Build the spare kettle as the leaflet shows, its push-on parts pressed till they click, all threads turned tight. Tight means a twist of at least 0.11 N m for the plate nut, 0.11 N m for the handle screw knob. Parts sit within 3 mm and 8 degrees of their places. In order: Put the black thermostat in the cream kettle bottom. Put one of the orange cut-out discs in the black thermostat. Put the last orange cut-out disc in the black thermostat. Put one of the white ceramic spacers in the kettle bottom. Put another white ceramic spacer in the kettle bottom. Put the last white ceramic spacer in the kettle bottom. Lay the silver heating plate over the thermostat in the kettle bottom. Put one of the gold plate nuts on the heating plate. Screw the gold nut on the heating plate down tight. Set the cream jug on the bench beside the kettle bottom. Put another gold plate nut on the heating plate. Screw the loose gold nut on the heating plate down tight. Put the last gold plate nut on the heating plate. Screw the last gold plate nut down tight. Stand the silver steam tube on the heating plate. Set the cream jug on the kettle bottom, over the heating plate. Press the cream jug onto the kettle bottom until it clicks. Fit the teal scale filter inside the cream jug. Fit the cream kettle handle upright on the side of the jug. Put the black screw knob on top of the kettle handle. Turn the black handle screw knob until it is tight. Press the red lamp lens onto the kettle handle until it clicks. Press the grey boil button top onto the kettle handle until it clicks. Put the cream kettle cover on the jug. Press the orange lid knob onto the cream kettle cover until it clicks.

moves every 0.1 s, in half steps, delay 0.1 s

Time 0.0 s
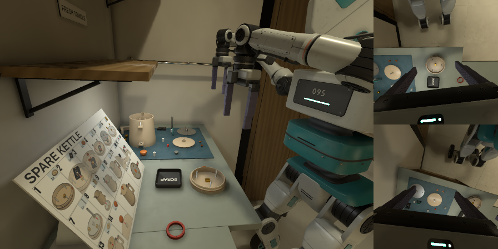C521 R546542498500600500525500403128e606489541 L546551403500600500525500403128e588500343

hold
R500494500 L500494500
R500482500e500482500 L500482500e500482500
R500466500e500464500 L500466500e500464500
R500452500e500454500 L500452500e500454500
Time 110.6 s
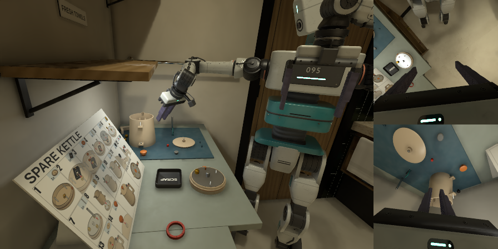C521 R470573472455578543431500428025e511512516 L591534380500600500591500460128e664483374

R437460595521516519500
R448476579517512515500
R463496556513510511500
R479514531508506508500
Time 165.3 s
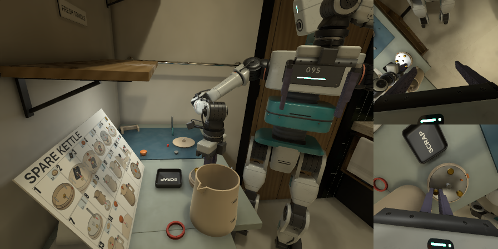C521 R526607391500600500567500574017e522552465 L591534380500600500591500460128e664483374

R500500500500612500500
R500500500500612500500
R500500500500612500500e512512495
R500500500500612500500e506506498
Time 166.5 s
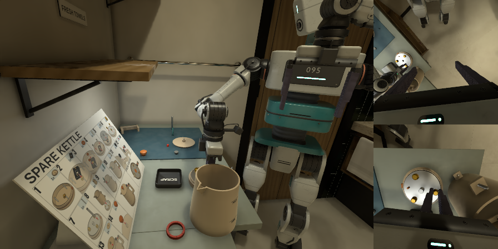C521 R526607391500600500488500401017e527557464 L591534380500600500591500460128e664483374

R500502500500594500510
R500502500500552500500
hold
hold
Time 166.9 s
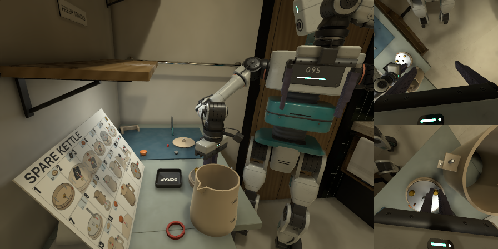C521 R526607391500600500431500428017e528558464 L591534380500600500591500460128e664483374

R500500500
hold
hold
hold
R500500500500454500500
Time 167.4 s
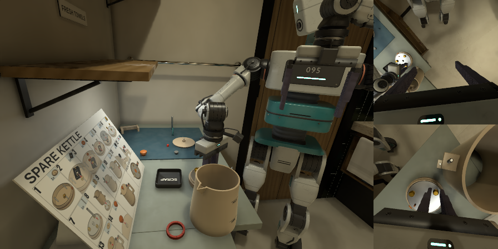C521 R526607391500600500430500428027e528558464 L591534380500600500591500460128e664483374

R500500500500408500500
R500500500500390500500e476472507
R500500500500388500500
R500500500500390500500
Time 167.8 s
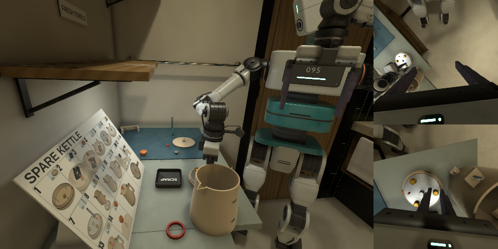C521 R526607391500600500488500401027e525555465 L591534380500600500591500460128e664483374

R500500500500390498500
R500500500500388498500
R500500500500388500500
R500500500500390500500
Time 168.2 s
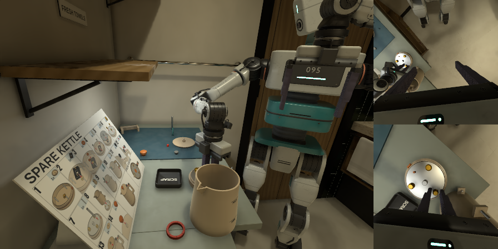C521 R526607391500600500566500425027e521550465 L591534380500600500591500460128e664483374

R500500500500390500500
R500500500500388500500
R500500500500388500500
R500498500500390500500
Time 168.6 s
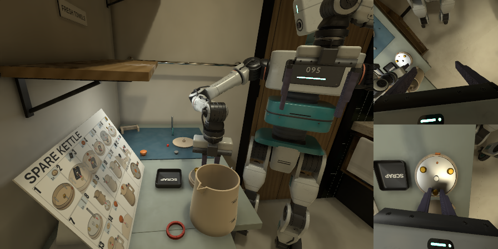C521 R526607391500600500600500499027e519547466 L591534380500600500591500460128e664483374

R500500500500390500500
R500500500500388500500
R500500500500388500500e490480500
R500500500500390500500
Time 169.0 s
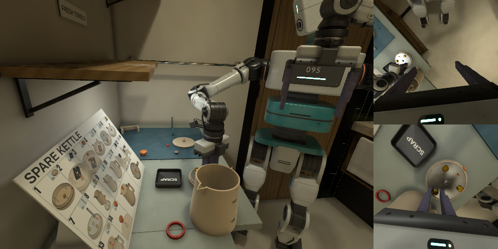C521 R526607391500600500568500574027e517543466 L591534380500600500591500460128e664483374

R500500500500390500500
R500500500500390500500
R500500500500388500500
R500500500500388500500
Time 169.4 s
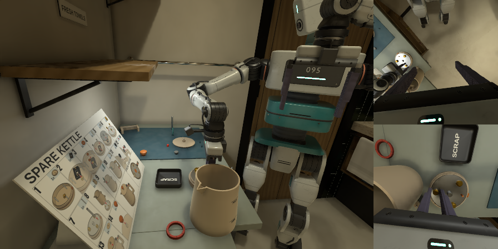C521 R526607391500600500491500600027e516540465 L591534380500600500591500460128e664483374

R500500500500396500473
R500500500500436500500
R500500500500478500500
hold
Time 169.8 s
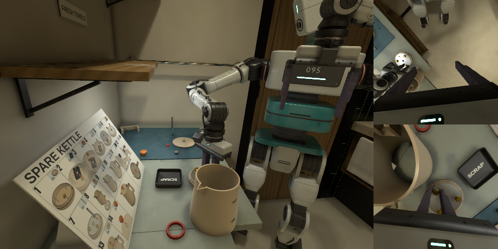C521 R526607391500600500436499577027e515538465 L591534380500600500591500460128e664483374

hold
hold
R500500500500508500500
R500500500500550500500
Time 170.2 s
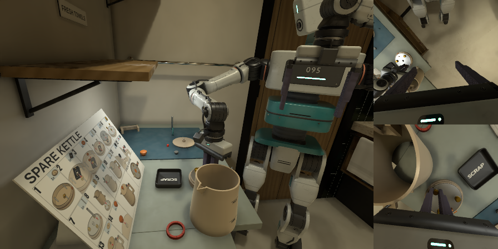C521 R526607391500600500437499577018e515538465 L591534380500600500591500460128e664483374

R500500500498594500500
R500500500498614500500e502506502
R500500500500618500500
R500500500500620500500
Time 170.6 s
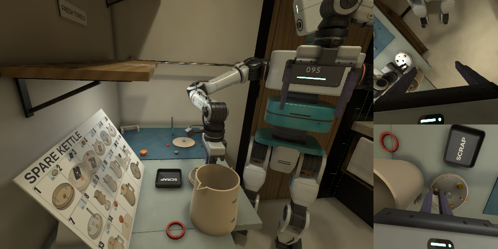C521 R526607391500600500500500600018e516540465 L591534380500600500591500460128e664483374

R498500500500620500500
R500500500500620500500
R500500500500618500500
R500500502498618500500
